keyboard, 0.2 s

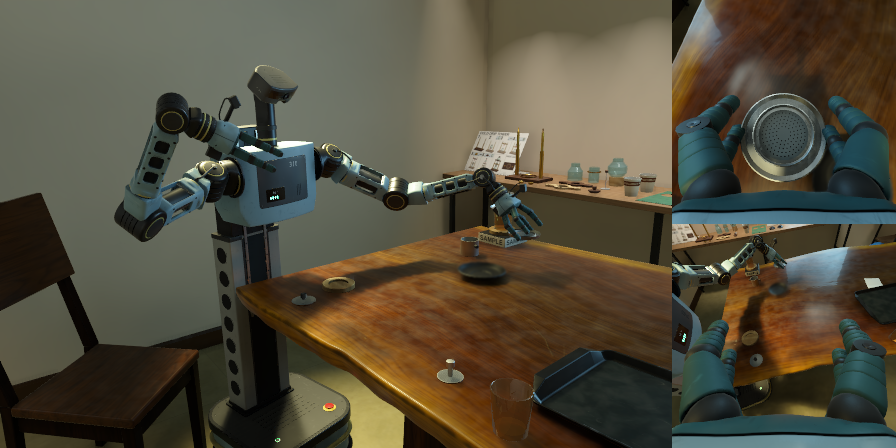R -171 140 1210, 77 48 42, 43 9 -90, 112, tips 19 -66 131, 19 66 131, -19 66 131, -19 -66 131. L 597 470 1642, 53 72 -45, -65 0 -76, 92, tips 19 54 131, 19 -54 131, -19 -54 131, -19 54 131. Base. Camera 609, -1 25 97, 100 5 0

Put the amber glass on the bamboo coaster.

B 0 -6 0.2
